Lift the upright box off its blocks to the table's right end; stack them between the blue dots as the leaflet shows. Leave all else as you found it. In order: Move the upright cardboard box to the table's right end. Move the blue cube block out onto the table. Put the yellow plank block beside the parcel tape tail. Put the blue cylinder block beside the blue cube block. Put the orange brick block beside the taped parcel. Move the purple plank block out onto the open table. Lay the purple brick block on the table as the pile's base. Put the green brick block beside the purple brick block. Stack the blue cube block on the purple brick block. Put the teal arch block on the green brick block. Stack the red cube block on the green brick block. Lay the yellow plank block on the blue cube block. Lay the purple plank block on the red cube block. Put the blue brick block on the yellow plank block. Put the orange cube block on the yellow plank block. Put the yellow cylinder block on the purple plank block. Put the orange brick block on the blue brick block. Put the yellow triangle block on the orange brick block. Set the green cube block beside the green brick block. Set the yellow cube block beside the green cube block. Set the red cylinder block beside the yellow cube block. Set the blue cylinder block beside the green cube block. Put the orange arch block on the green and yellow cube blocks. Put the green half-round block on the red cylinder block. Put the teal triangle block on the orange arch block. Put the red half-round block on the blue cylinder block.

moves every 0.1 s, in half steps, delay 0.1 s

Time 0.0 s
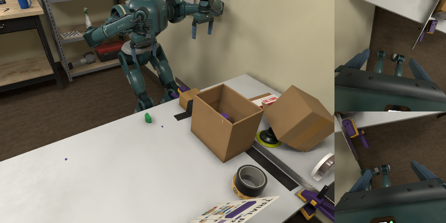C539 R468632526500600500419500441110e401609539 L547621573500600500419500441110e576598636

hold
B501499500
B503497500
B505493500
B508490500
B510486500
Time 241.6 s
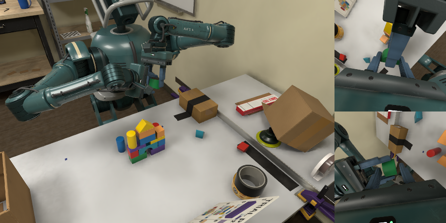C539 R485615436550554568479583449050e386607391 L485617435492594467416512553047e556586482

R500500500500500500460
R500500500500500500460
R500500500500500500460
R500500500500500500460
hold
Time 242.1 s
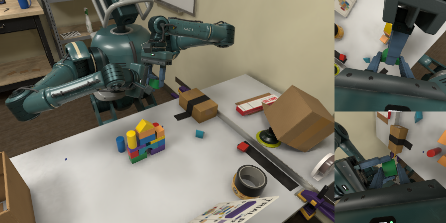C539 R486615436550554568480583449034e386607391 L485617435492594467416512553047e556586482

hold
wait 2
L500500500500500500514
L500500500500500500512
hold
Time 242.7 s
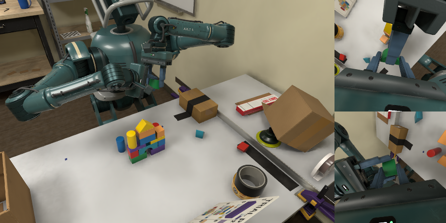C539 R485615436550554568480583449033e386607391 L485617435492594467416512553053e556586482

hold
L501486506
L503460514
L520446524502494504500
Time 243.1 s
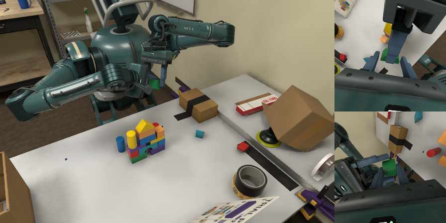C539 R485615436550554568479583449033e386607391 L486616436492594467416512553059e556585483

L548452529507484507500
L581478527513470514500
L606514520518458520500e557534576
R500508500494494501500 L621540515521452522500
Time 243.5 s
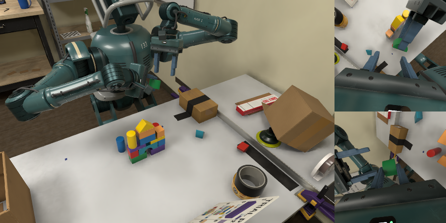C539 R485615436550554568480583449033e386607391 L501609441489596473407500536059e565586495

R499522502483484503500 L623548515521452522500
R498538503471472504500 L622548514521452522500
R498552506458462505500 L623546512521450522500
R499562504451456505500e558476497 L621544511521452522500
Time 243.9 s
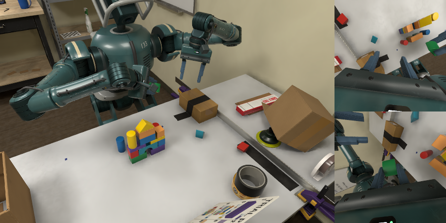C539 R485621436540565565487574435033e390606391 L523618444482597482402483505059e572595508

R498566503447452507500e563468500 L620544513521452522500
R497566501447452507500 L601538512517458517500
R498566499447452507500 L575528508514468512500
R498564499447450507500 L547516503507482507500
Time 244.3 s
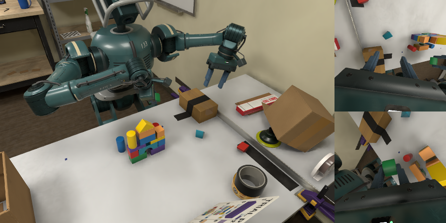C539 R485635437517587546511545411033e403601390 L546626446473596488409471470059e575603521

R501562498445450506500
R501566498448454505500 L504502501
R502574497452458506500e556484514 L498500499501500498500
R502574497465468505500
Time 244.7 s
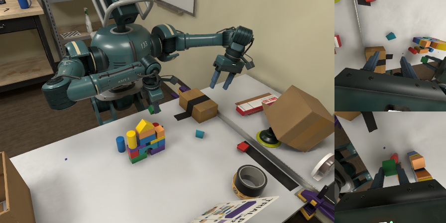C539 R485651436501600509545508411033e419597393 L551628447471595489411469465059e576604522

R501564498482482502500
R499544502493494500500
R500520500
hold
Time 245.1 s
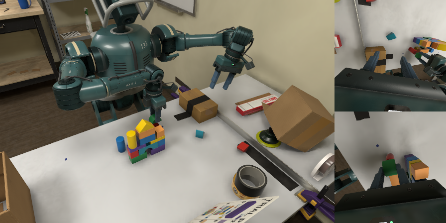C539 R485660436500600500552500415033e423599394 L551628446472595489411470465059e576604522

hold
hold
R500516500501500498500
R498532499
R497532501
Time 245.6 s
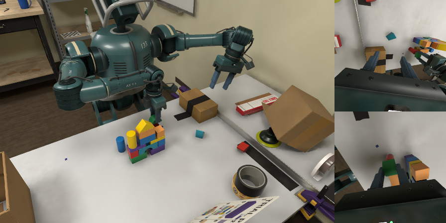C539 R485662436500600501552500415033e423601394 L551628446472595489411470465059e576604522

R498522499
hold
R500504500
hold
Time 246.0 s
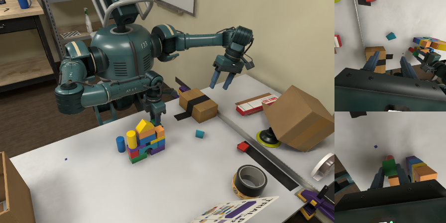C539 R485666436501600500552500415033e423602393 L551628446472595489411470465059e576604522

hold
R500500500500500500514 L500500500500500500491
R500500500500500500513
hold
hold
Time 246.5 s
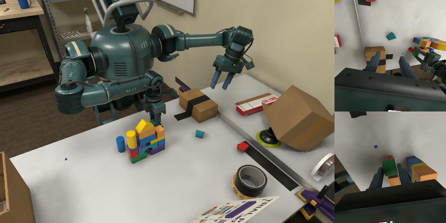C539 R485666436501600500552500415043e423602393 L551628446472595489411470465050e576604522

R500488500 L493508495502506497500
R500464500 L484524484506520492500
R499432497503504499500 L471546472512536486500e492496441
R495406494503508499500 L460566460516550480500
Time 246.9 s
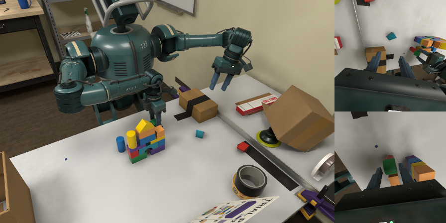C539 R485661436501600501552500415046e422599394 L548631444475597494407474473050e575604515

R485390483506518499500e464444502 L454576454520558475500
R473384469508532498500e444446500 L450580449521562473500e464494390
R456404448511542498500e419466495 L454582454520558475500e458490398
R436436424513548499500e394492492 L460586460518554478500e458490410
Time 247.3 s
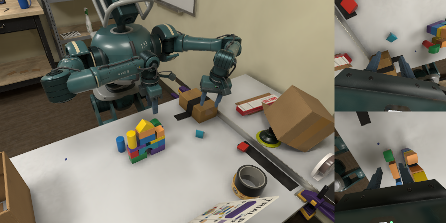C539 R481639431502600505537504407046e410589393 L539647435494599515401492511050e568603494

R421468407513550499500e378510493 L471582472514540483500e464502436
R413488401513548499500e376524500 L486566488507522490500e478512468
R413496401512546501500e382528509 L497542501502508497500
R414498399512544501500e394528516 L502520504
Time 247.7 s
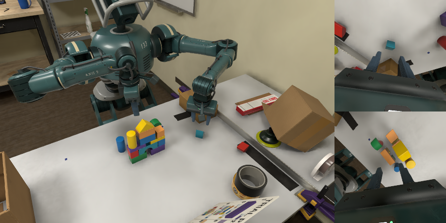C539 R467632415506599512507511401046e391591393 L534661430509597524406500534050e563604485

R416498400512544501500e408526521
R415498402510544500500e420522525
R414496399510546500500e431518525
R414494399512546501500e444514525
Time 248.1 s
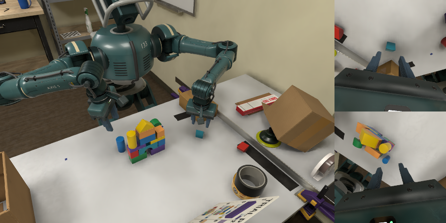C539 R449632394511598518475520405046e371597397 L534664431509597524406500535050e563605485

R417494401512550501500
R421490404512554501500
R435490421512552501500
R457492446510542500500
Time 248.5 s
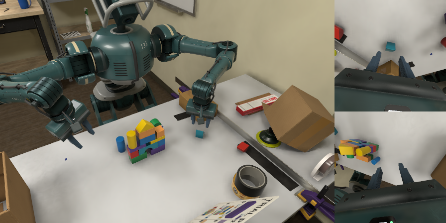C539 R430630371520596521440529425046e360600402 L534664431509597524406500535050e563605485

R479494471506528499500
hold
hold
hold
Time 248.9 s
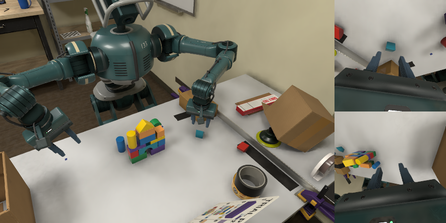C539 R425629366524595522429532438046e359600403 L534664431509597524406500535050e563605485

hold
hold
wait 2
L498520496503502499500
R501500498 L497542493
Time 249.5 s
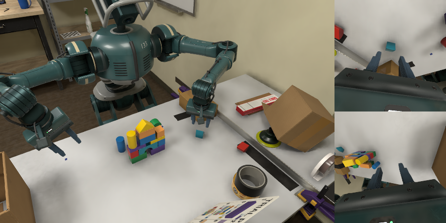C539 R426629366524595521429532437046e359600403 L534664431509597524406500535050e563605485

L500560500503500499500
L505562511
L505552513
L503538509
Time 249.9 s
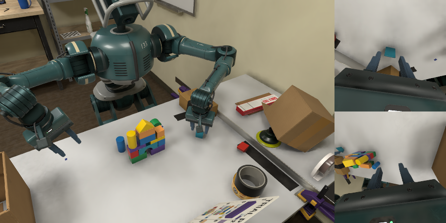C539 R426629366524595521429532437046e360600402 L534674431510596525406500535050e563611484

L501522506
L501508503
hold
hold
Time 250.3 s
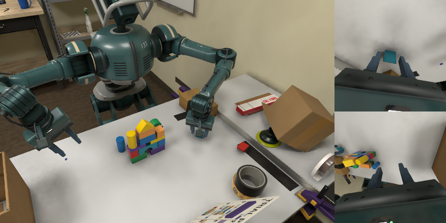C539 R426629366524595521429532437046e360600402 L534680432510596525406500535050e563613485

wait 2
R500500500502500501504 L500500500500500500460
L500500500500500500460
R502500501500500500500 L500500500500500500460
L500500500500500500464
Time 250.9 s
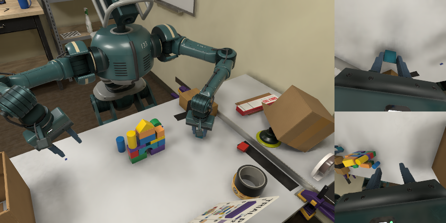C539 R426629366523595522429532438050e360600402 L534680432510596525406500535034e563613485

R500500500
hold
R508498510499496494500 L500488500
R523494526497486483500 L500470500503500499500
R543488547493474471500 L490444498497504508500e504472505
